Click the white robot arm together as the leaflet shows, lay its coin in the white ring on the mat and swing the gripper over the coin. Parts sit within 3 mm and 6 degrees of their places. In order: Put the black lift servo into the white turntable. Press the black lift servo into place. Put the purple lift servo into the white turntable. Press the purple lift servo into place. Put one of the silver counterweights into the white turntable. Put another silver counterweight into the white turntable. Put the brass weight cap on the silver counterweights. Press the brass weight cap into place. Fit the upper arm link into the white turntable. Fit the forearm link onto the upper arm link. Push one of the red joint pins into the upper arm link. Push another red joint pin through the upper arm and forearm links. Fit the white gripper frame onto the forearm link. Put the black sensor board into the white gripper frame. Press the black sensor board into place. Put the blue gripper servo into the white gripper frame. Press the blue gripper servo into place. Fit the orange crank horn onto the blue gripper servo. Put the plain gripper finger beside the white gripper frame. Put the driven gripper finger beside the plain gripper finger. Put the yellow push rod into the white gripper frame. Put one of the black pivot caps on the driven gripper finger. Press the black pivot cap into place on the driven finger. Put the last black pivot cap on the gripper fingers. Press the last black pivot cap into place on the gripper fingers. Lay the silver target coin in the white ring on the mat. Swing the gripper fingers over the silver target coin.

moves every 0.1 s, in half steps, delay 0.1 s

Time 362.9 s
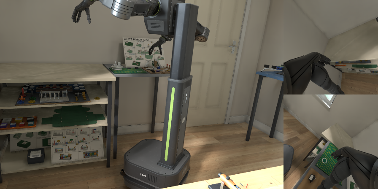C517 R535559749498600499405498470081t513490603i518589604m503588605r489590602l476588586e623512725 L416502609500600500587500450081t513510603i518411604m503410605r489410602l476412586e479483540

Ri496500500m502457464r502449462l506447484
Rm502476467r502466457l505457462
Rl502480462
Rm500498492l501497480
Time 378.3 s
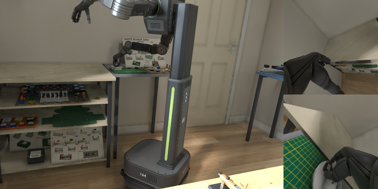C517 R452588752491598517406498466011t512523604i513556606m505538552r491536547l482535542e548544734 L416502609500600500587500450081t513510603i518411604m503410605r489410602l476412586e479483540

Rt500498500i500502500
Rt500498500
hold
Ri500501500
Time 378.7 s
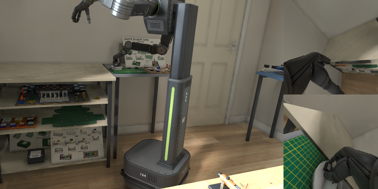C517 R452589752491598517406497466014t512521604i513558606m505538552r491536547l482535542e548544734 L416502609500600500587500450081t513510603i518411604m503410605r489410602l476412586e479483540

R502498500
R502494500
R502488500i500501500m500499502r500500501l500500501
R500478500m500500505r500499503l500499503
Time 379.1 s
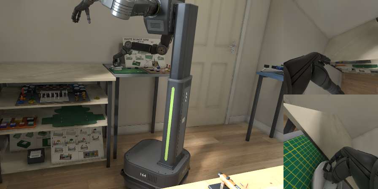C517 R452588752491598517406497466015t512521604i513558606m505538552r491536547l482535542e548544734 L416502609500600500587500450081t513510603i518411604m503410605r489410602l476412586e479483540

R494476497m500500506r500498506l501498505
R482482494m500500505r500500504l500499503
R476492494t501499501m500500505r500500502l501498503
R476498494m500500502r500500502l501499502
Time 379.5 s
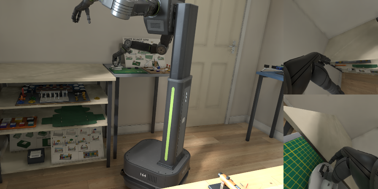C517 R451585752491598517406497466015t512521604i513559606m505537559r491535552l482534546e547544734 L416502609500600500587500450081t513510603i518411604m503410605r489410602l476412586e479483540

R482504496m500500502l501499502e479500490
R490512497m500500502
R498518500r500500502l500500501
R502524500l500500501
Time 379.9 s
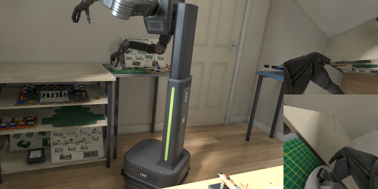C517 R448586751491598517406497466017t513519605i513559606m505537562r491534553l482532549e544543733 L416502609500600500587500450081t513510603i518411604m503410605r489410602l476412586e479483540

R502526502
R502526502t501501500l500500501
R502518504t502500500
R502504504
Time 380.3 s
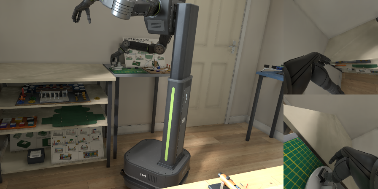C517 R448587751491598518406498466014t510521604i513559606m505537562r491534555l482532550e543543732 L416502608500600500587500450081t513510603i518411604m503410605r489410602l476412586e479482540

R502494504t504498501
R504486504t504497501r500499501
R504484502t504497501
hold
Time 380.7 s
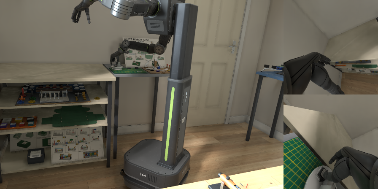C517 R447586751492598517406498466015t513520604i513559606m505537562r491534555l482532550e543544733 L415502609500600500587500450081t513510603i518411604m503410605r489410602l476412586e479483540

R504490498t499500500
hold
hold
hold
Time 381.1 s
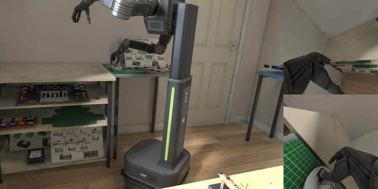C517 R448585751491598517406497466016t513519605i513559606m505537562r491533556l482532550e544543733 L416502608500600500587500450081t513510603i518411604m503410605r489410602l476412586e479483540

R512492503t500498500i500502500
R524484502
R548480505498500498500
R569482509
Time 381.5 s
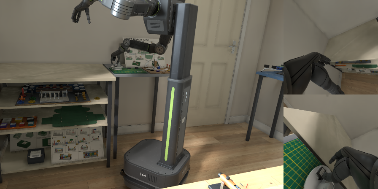C517 R449583751491598517406497466018t513518605i513561606m505537562r491533556l482532550e545544733 L416502609500600500587500450081t513510603i518411604m503410605r489410602l476412586e479483540

R597486513496502498500
R623490516494502497500
R647494518492502497500e630496504
R663496520490502497500
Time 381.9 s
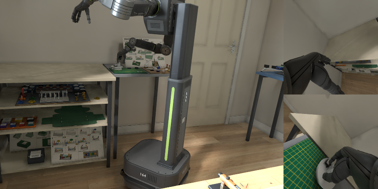C517 R464581753492599515406498467019t513518605i513561606m505537562r491533556l482532550e557544735 L416502609500600500587500450081t513510603i518411604m503410605r489410602l476412586e479483540

R675498521490504495500
R679498521488504495500
R681498521488504495500e654450489
R681498521488504495500e647440480
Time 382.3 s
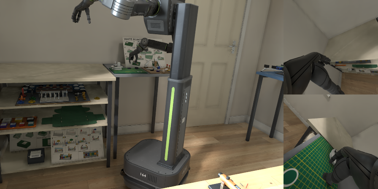C517 R491581756494599510405498469019t513518605i513561606m505537562r491533556l482532550e580541735 L416502609500600500587500450081t513510603i518411604m503410605r489410602l476412586e479483540

R679500521488502495500e637434471
R675502521490502495500
R665508520490502495500
R651514520492504495500
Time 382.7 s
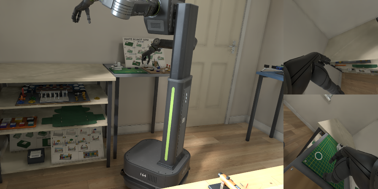C517 R518581758496600504405497470019t513518605i513561606m505537562r491533556l482532550e602532730 L416502609500600500587500450081t513510603i518411604m503410605r489410602l476412586e479482540

R633522517
R611530515494502495500
R585538512
R561542510496502498500
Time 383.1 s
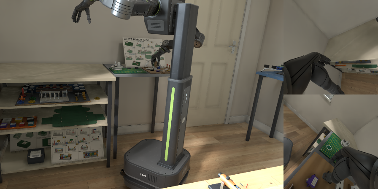C517 R538584761498600501404498471019t513518605i513561606m505537562r491533556l482532550e614524724 L416502609500600500587500450081t513510603i518411604m503410605r489410602l476412586e479482540

R538540506
R522534502
R510522501
hold
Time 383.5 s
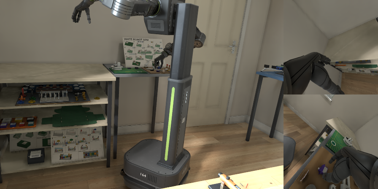C517 R544590761498600500404498472019t513518605i513561606m505537562r491533556l482532550e616523722 L416502609500600500587500450081t513510603i518411604m503410605r489410602l476412586e479482540

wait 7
R500500500
hold
hold
R498510500
R498520500
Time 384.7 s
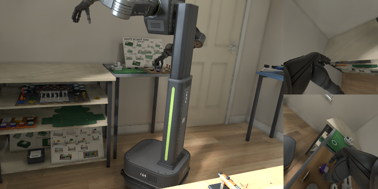C517 R544591761498600500404498472019t513518605i513561606m505537562r491533556l482532550e615523722 L416502609500600500587500450081t513510603i518411604m503410605r489410602l476412586e479482540

R498526500
R498524500
hold
hold
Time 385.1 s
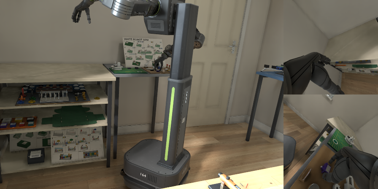C517 R544594761498600500404498472019t513518605i513561606m505537562r491533556l482532550e614525722 L416502609500600500587500450081t513510603i518411604m503410605r489410602l476412586e479482540

R502504500
hold
hold
hold
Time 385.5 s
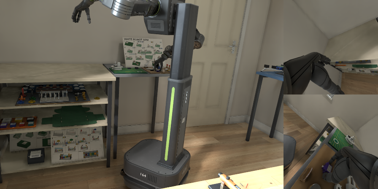C517 R544596761498600500404498472019t513518605i513561606m505537562r491533556l482532550e614525722 L416502609500600500587500450081t513510603i518411604m503410605r489410602l476412586e479482540

Rt500504500i500496500
Rt500506500i500494500
Ri500493500
Rt500505500i500493500
Rt500504500
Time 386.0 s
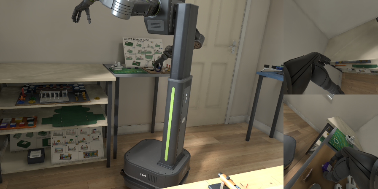C517 R544596761498600500404498472012t513522605i513556606m505537562r491533556l482532550e614525722 L416502609500600500587500450081t513510603i518411604m503410605r489410602l476412586e479482540

Rt500504499i500494498r500500499
Rt500509497i501489496m500500498r500500498l501501498
Rt501514496i502486495m500500497r500500497
Rt501515496
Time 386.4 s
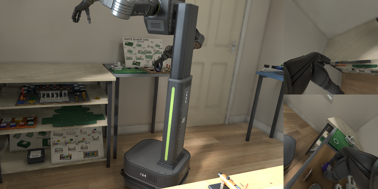C517 R544596761498600500404498472011t513522605i513554606m505537562r491533555l482533550e614525722 L416502609500600500587500450081t513510603i518411604m503410605r489410602l476412586e479482540

Rt501515496i502487496m500500497r500500497l500500498
hold
Rm500500497r500500498l500500498
Rr500500498l500500498
hold
Rm500500498r500500498l500501498
R500498500
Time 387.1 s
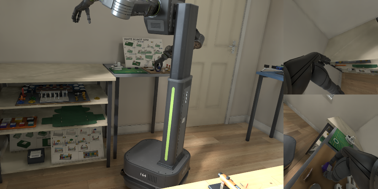C517 R544596761498600500404498472010t513523605i513553605m506537557r492533550l482533545e614525722 L416502609500600500587500450081t513510603i518411604m503410605r489410602l476412586e479482540

R502484500
R500468500m500500498r500501499l500501499
R492444501498500498500
R478426502
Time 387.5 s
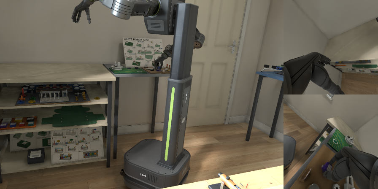C517 R544593761498600500404498472010t513523605i513553605m506537554r492534549l482535544e614525722 L416502609500600500587500450081t513510603i518411604m503410605r489410602l476412586e479482540

R443416505496502498500
R405420505494504499500m500501499r500501499l500500499e467510555
R365436507490504499500e432530578
R338454511490504497500e399544589
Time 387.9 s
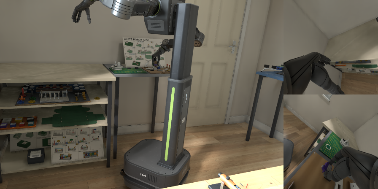C517 R534581762500600498404499474010t513523604i513553605m506538553r492535548l481535543e614522727 L416502609500600500587500450081t513510603i518411604m503410605r489410602l476412586e479482540

R322472511488504497500
R314484512488506497500
R310492512488506499500r500501499
R308496512488506499500e331532566
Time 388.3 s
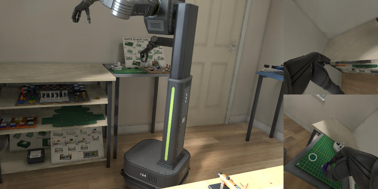C517 R507577764502600491403500476010t513523604i513553605m506538553r492535547l481535543e597530741 L416502609500600500587500450081t513510603i518411604m503410605r489410602l476412586e479482540

R308498512490506499500e322522551
R312498512490506499500
R320502511492506499500
R332506508492504501500
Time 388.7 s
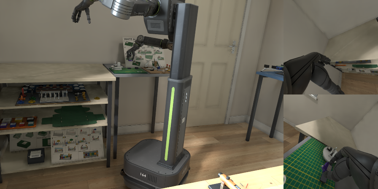C517 R478577766503599484402500479010t513523604i513553605m506538553r492536547l481535542e570534750 L416502609500600500587500450081t513510603i518411604m503410605r489410602l476412586e479483540

R351514506494504501500
R373522504496502502500
R405534501498502502500
R436542500
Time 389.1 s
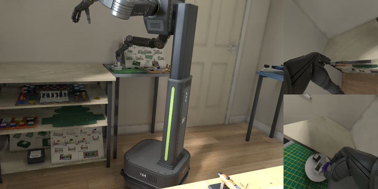C517 R455579767503598480402499481010t513523604i513553605m506538553r492536547l481535542e544533750 L416502609500600500587500450081t513510603i518411604m503410605r489410602l476412586e479483540

R464544499
R484538498
R496526500
R502514500500500500500
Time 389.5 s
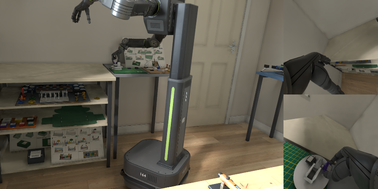C517 R448585767503598480402499481010t513523604i513553605m506538553r492536547l481535542e534531748 L416502609500600500587500450081t513510603i518411604m503410605r489410602l476412586e479483540

hold
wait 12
R502498500
R502496498500496502500
R502498498
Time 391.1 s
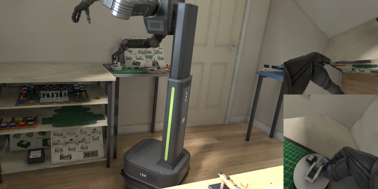C517 R448587767503598480402499481010t513523604i513553605m506538553r492536547l481535542e533531747 L416502609500600500587500450081t513510603i518411604m503410605r489410602l476412586e479483540

R502500498
R502504498
R502506498
R502508498504500502500
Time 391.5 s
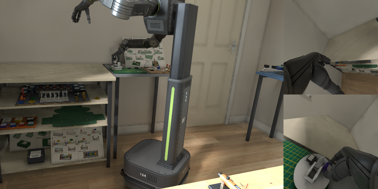C517 R448587767503598480402498479010t513523604i513553605m506538553r492536547l481535542e533531747 L416502609500600500587500450081t513510603i518411604m503410605r489410602l476412586e479483540

R502506498512500503500
R502504496520500504500
R504502496526500504500
R504502496526500506500
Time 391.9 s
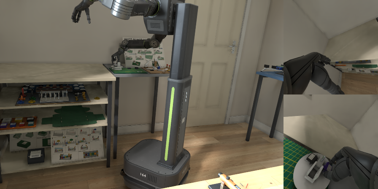C517 R448588767502599484402498479010t513523604i513553605m506538553r492536547l481535542e534532747 L416502609500600500587500450081t513510603i518411604m503410605r489410602l476412586e479483540

R504502496524500504500
R502500496520500504500
R502500498512500503500
R502498498
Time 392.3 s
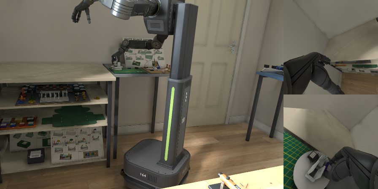C517 R448589766499600497402499479010t513523604i513553605m506538553r492536547l481535542e538534746 L416502609500600500587500450081t513510603i518411604m503410605r489410602l476412586e479483540

hold
hold
hold
Rt501508498i501493498
Rt501500500i500499500
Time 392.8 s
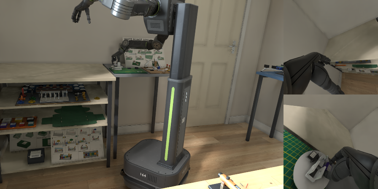C517 R448588766499600500402499479010t513523604i513553605m506538553r492536547l481535542e539535746 L416502609500600500587500450081t513510603i518411604m503410605r489410602l476412586e479483540

Rt500499500i500501500
Rt500498500i500501500
Rt500498500i500502500
Rt500497500i500503500
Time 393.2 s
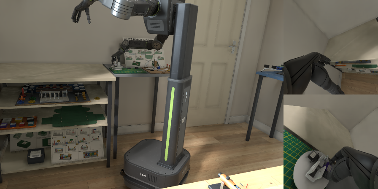C517 R448588766499600500402499479013t513521605i513555606m506538553r492536547l481535542e539535746 L416502609500600500587500450081t513510603i518411604m503410605r489410602l476412586e479483540

hold
Rt500499500i500503500m500499504r500500501l500500501
Rt500501500m500500505r500498505l501498504
Ri500501500m500500505r500499504l500499503
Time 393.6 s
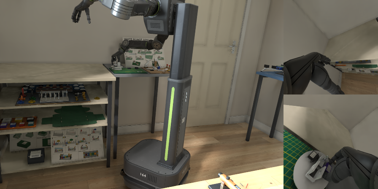C517 R448588766499600500402499479017t513519605i512559606m506538555r492536547l481535543e539535746 L416502609500600500587500450081t513510603i518411604m503410605r489410602l476412586e479483540

Rm500500505r500499506l501499505
R502496500m500499502
R502488500m499500502r500499504l501499503
R500478500m499500502r500500502l500499502
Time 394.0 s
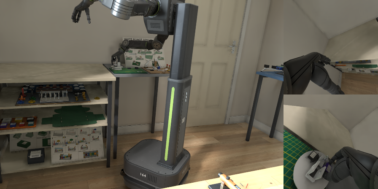C517 R448588766499600500402499479016t513520605i513559606m506537560r492534554l482533548e539535746 L416502609500600500587500450081t513510603i518411604m503410605r489410602l476412586e479483540

R494476497l500500501
R484482494r500500501l500500501
R479490492m500500501
R479496492
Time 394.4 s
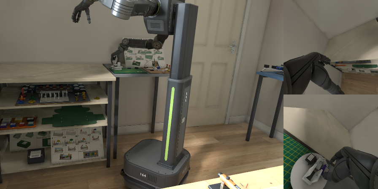C517 R447585766499600500402499479016t513520605i513560606m505537561r492534555l482533550e539534746 L416502609500600500587500450081t513510603i518411604m503410605r489410602l476412586e479483540

R484504494
R492512497m500500501
R498518500
R500520500
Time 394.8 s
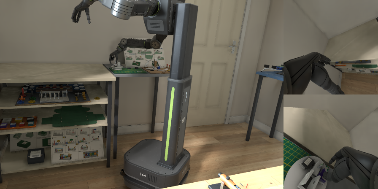C517 R444586765499600500402499479016t513520605i513560606m505537562r492534556l482533550e535534745 L416502609500600500587500450081t513510603i518411604m503410605r489410602l476412586e479483540

R502522500
R502522500
R502514502
R504502500
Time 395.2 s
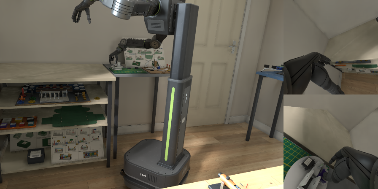C517 R444587765499600500402499479017t513519604i513560606m505537562r492534556l482533550e534533745 L416502608500600500587500450081t513510603i518411604m503410605r489410602l476412586e479482540

R504492502
R504484500
R504482500t500502500
Rt500501500
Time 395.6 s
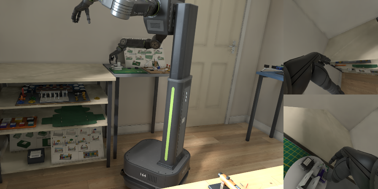C517 R443586765499600500402499479016t513520605i513560606m505537562r492534556l482533550e535534745 L415502609500600500587500450081t513510603i518411604m503410605r489410602l476412586e479483540

hold
R502494500t500499500
hold
hold
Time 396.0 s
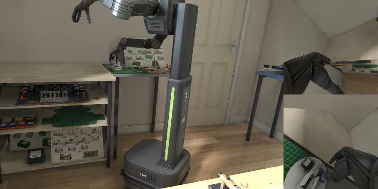C517 R444584765499600500402499479015t513520605i513560606m505537562r492534556l482533550e536534746 L416502608500600500587500450081t513510603i518411604m503410605r489410602l476412586e479483540

hold
R506486501t500496500i500504500
R516474500
R538466502498498498500
